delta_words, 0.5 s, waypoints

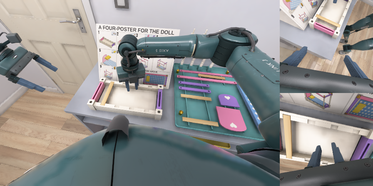R -37 404 346, 0 100 0, 96 0 27, 30. L -379 319 326, 57 82 3, 5 0 -100, 107. Base. Head -9 52. Camera 491, 0 79 61, 100 0 0

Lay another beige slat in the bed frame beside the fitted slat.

R right 155 up 6 near 3 ccw 30 L right 0 tipaway 0 B500500500
